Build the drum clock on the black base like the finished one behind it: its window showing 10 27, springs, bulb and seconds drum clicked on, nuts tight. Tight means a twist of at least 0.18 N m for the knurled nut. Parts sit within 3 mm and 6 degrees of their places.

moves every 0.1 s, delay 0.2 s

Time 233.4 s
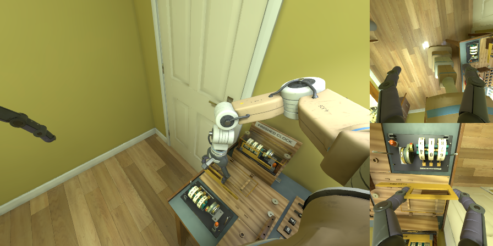C541 R530648337500600500433500574088t500447646i500552646e576552337 L421552293500600500587500550126t500575646i500426647e422482233 E470540

R460506462500500500500e453511499
R472522473e464518495
R484536484e477525492
R494537493e489524492
R499530498
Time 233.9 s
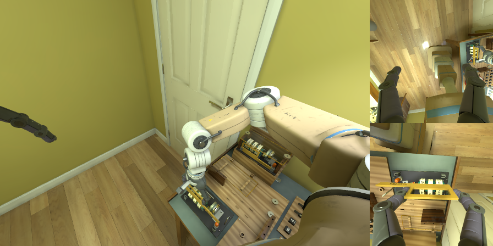C541 R512659320501600500433501574088t500447646i500552646e556561336 L421552293500600500587500550126t500575646i500426647e423482234 E470540

R501517500
hold
R501499499
hold
hold
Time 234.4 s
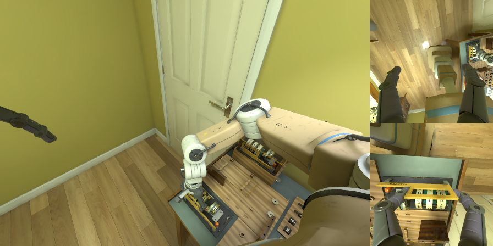C541 R512665320500600500433500574088t500447646i500552646e555566334 L421552293500600500587500550126t500575646i500426647e422482233 E470540

hold
hold
R501499501
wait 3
R500499498
R501501498499500499500
R502503498
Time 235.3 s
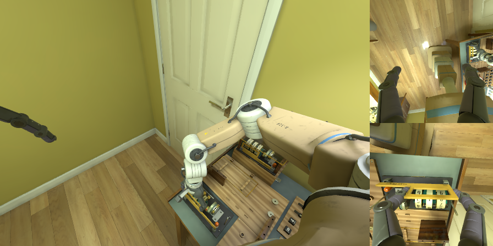C541 R512666321500600500433500574088t500447646i500552646e555567334 L421552293500600500587500550126t500575646i500426647e422482233 E470540

R502504498499499499500
R501504498499499499500
R500504499499500499500
R500503499
hold
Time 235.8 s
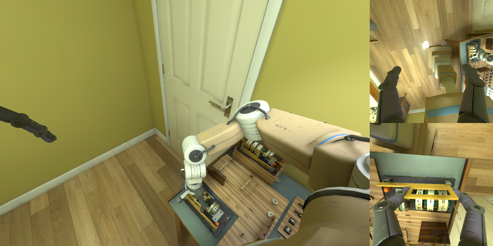C541 R513669320502600498433503574088t500447646i500552646e554568333 L421552293500600500587500550126t500575646i500426647e422482233 E470540

R500499499
hold
hold
R499498499
R498499501500501500500
R497500502
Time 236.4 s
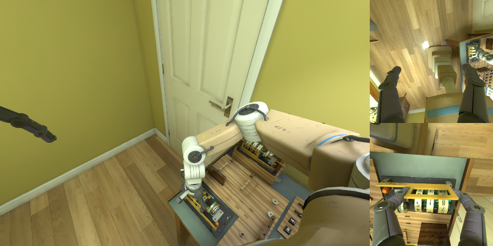C541 R512669320502600498433503574088t500447646i500552646e554568333 L421552293500600500587500550126t500575646i500426647e422482233 E470540

R498500500501501500500
R500499499502500501500
hold
R500499500501499501500
R500499500500498500500
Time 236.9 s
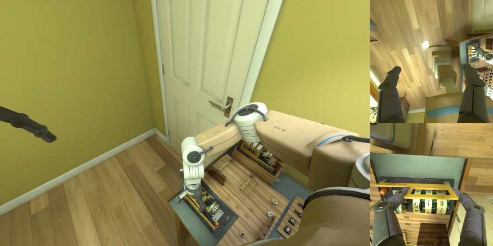C541 R512670321502600499433502574088t500447646i500552646e553569333 L421552293500600500587500550126t500575646i500426647e422482234 E470540

hold
R500499500501498501500
hold
R500500499502500501500
R500501498
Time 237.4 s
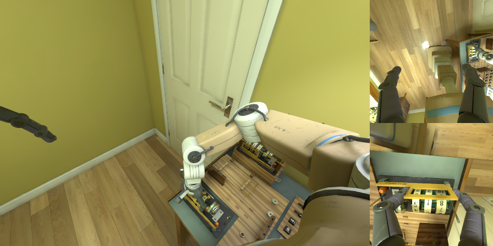C541 R512670321501600499431502573088t500447646i500551646e554569333 L421552293500600500587500550126t500575646i500426647e422482234 E470540

R500502497501501501500
R501503497
R501504498
R501504499
R500504498
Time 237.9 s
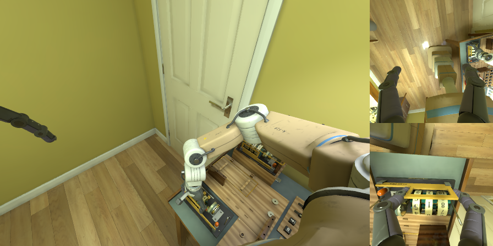C541 R512672321500600501433500574088t500447646i500552646e554570332 L421552293500600500587500550126t500575646i500426647e422482233 E470540

R500504498
hold
hold
R500500499t500530498i500455492
Rt500511500i500482500
Rt500499500i500501500
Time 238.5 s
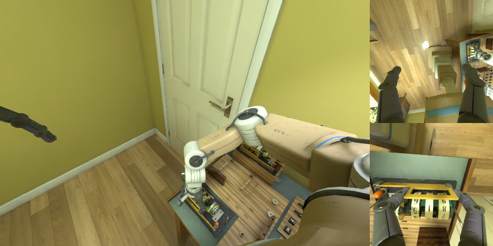C541 R512674321500600501432500574089t500447646i500552646e554571332 L421552293500600500587500550126t500575646i500426647e422482234 E470540

Rt500497500i500503500
Rt500496500i500504500
Rt500492500i500508500
Rt500494500i500506500
Rt500498500i500503500
hold
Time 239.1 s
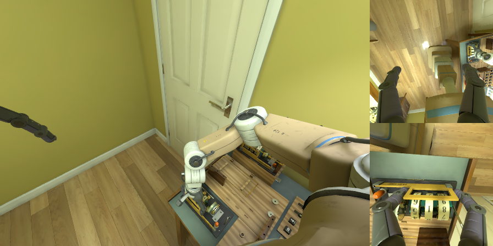C541 R512674321500600500432500574103t500439646i500559647e554572331 L421552293500600500587500550126t500575646i500426647e423482233 E470540

Ri500499500
Rt500501500
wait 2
R500486499
R501473500
R504462503e507474511
R509459508t500494500i500506500
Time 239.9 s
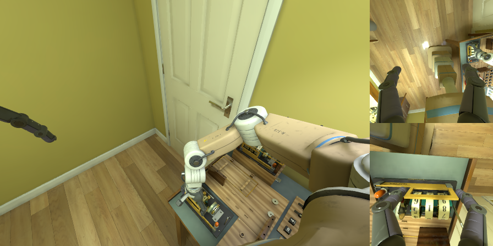C541 R512669321500600501432500574103t500440646i500560647e555569333 L421552293500600500587500550126t500575646i500426647e423482233 E470540

R520469520t500493500i500507500
R531486530
R538498538
R542504543
R542505544500501500500
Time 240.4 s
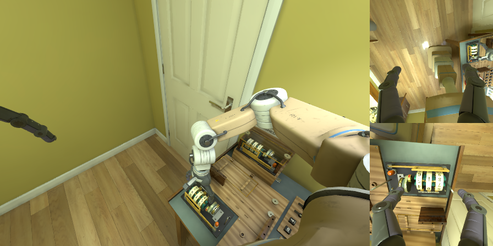C541 R525657334500600500432500574117t500433646i500566647e570558337 L421552293500600500587500550126t500575646i500426647e422482233 E470540

R540505541e523494497
R533504533
R523502523
R511500511
hold
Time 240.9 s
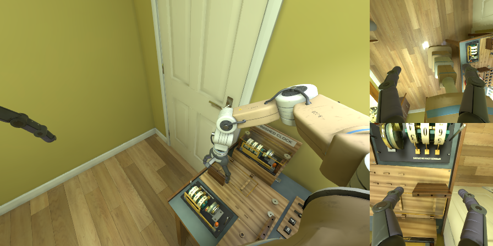C541 R542660353500600500433500574117t500433646i500566647e581556335 L421552293500600500587500550126t500575646i500426647e422482233 E470540

R500498498
R500498498500500500500
hold
hold
R499499498
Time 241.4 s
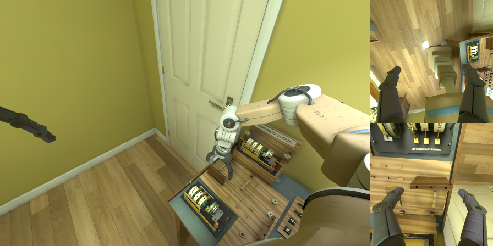C541 R544660355500600500433500574117t500433646i500566647e582556335 L421552293500600500587500550126t500575646i500426647e422482233 E470540

hold
R499499498
R498498497
hold
hold
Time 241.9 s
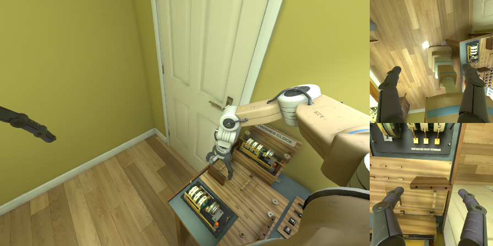C541 R544660355500600500433500574117t500433646i500566647e582556335 L421552293500600500587500550126t500575646i500426647e422482233 E470540

hold
R500506499
R501513499
R501516499
R500514499
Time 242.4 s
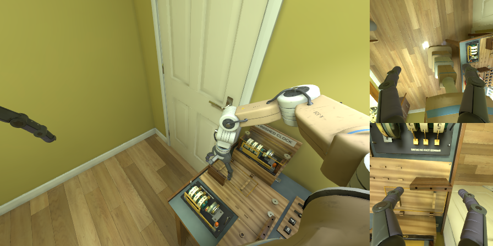C541 R544663355500600500433500574117t500433646i500566647e580558335 L421552293500600500587500550126t500575646i500426647e422482233 E470540

R500508498
hold
hold
Rt500507500i500495500
hold
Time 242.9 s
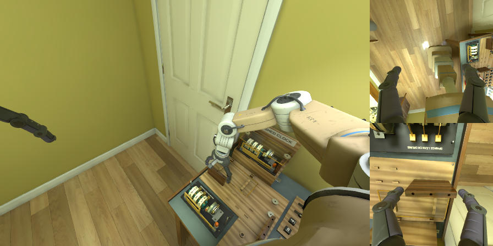C541 R544668355500600500433500574117t500433646i500566647e579561334 L421552293500600500587500550126t500575646i500426647e422482233 E470540

Ri500495500
Ri500495500
Rt500501500i500495500
Rt500502500i500495500
Rt500503500i500499500
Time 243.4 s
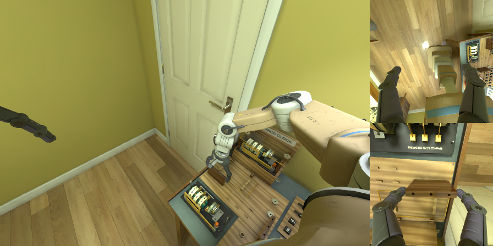C541 R544668355500600500433500574103t500440646i500559647e579561334 L421552293500600500587500550126t500575646i500426647e422482233 E470540

Rt500504501i500493501
Rt500513502i500478501
Rt500522502i500464499
Rt500524501i500462498
Rt500526500i500462497
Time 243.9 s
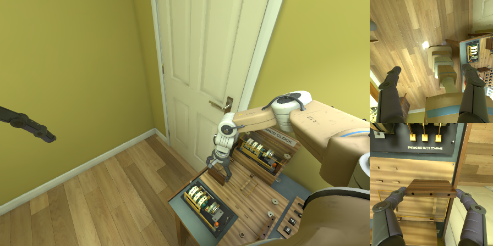C541 R544668355500600500433500574098t500441646i500556647e579561334 L421552293500600500587500550126t500575646i500426647e422482233 E470540

hold
hold
hold
hold
R500498499
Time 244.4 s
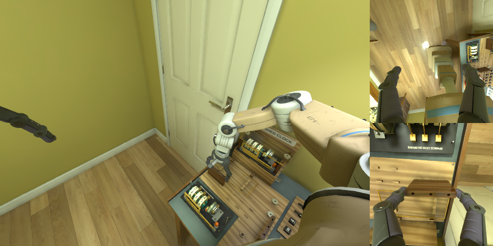C541 R544668355500600500433500574097t500442646i500556647e579561334 L421552293500600500587500550126t500575646i500426647e422482233 E470540

hold
hold
hold
R498489497500497500500
R494479495500491500500
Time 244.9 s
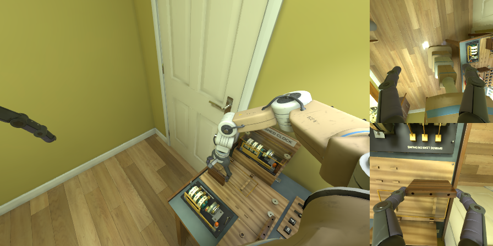C541 R544667354500600500433500574097t500442646i500556647e579561334 L421552293500600500587500550126t500575646i500426647e422482233 E470540

R485473492501479500500
R475470488500467500500e486480507
R469467485500459500500e480478508
R465463483500454500500e477478507
R466464482500454500500e474476506
